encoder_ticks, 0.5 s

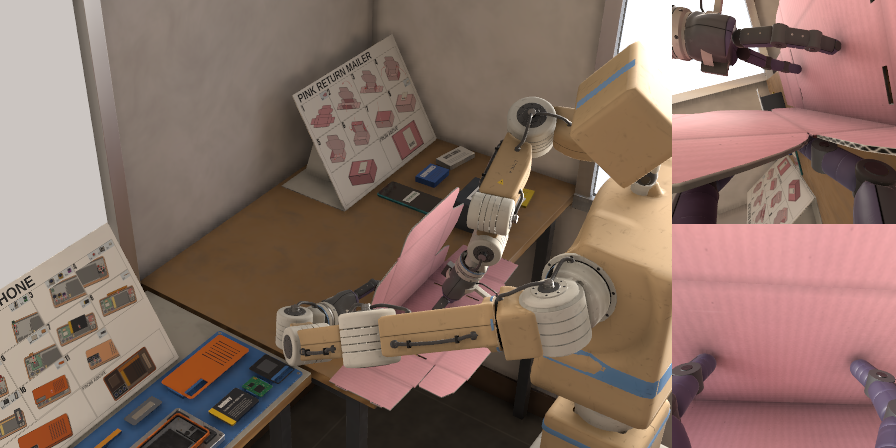R joints 95 -11 -118 95 -67 -22 105, 388 -24 818, 40 2 -92, -3 100 1, 110, tips 0 -64 146, 0 63 147. L joints 73 25 -120 49 25 66 70, 460 82 894, -16 -95 -26, 21 22 -95, 19, tips 0 17 145, 0 -19 147. Torso joints 481. Base. Camera -374 1376 2135, 48 -67 -57, -81 -59 0
3132,1920,706,3131,1290,1799,3241,110,0,-64,146,0,63,147,2880,2330,679,2611,2336,2802,2843,19,0,17,145,0,-19,147,481,0,0,2048

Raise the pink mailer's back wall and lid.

3124,1910,699,3112,1290,1805,3236,110,0,-62,146,0,66,146,3063,2317,505,2866,2179,2510,2600,22,0,20,147,0,-18,147,478,0,0,2048
